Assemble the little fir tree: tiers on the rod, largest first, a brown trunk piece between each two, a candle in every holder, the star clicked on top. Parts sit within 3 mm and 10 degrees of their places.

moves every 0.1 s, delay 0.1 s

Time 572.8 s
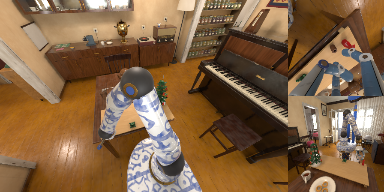C548 R437674319475591534446458573036t500528602i522512646m478512647e494547302 E482547

R501504500
R501510500
R500516501
R500518501
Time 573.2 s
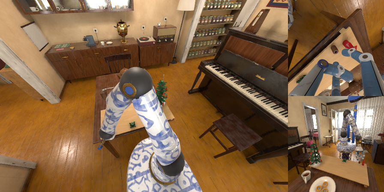C548 R438676319475591534446458573036t500528602i522512646m478512647e492548304 E482547

R500515500
R500510500
hold
R500501500
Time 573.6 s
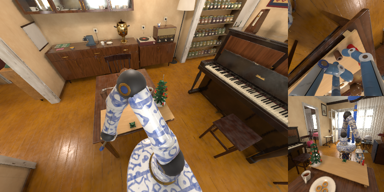C548 R438683319476591534446458573036t500528602i522512646m478512647e488553309 E482547

hold
hold
Ri492496500m508495500
hold
Ri493496500
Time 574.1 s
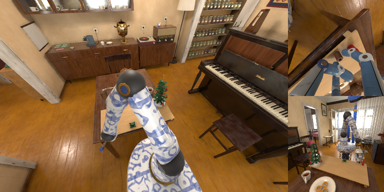C548 R438683319475591534446458573034t500528602i521512646m480511647e488553309 E482547

hold
Ri496498500m504499499
Ri495497499m506499498
Ri493497499m507499498
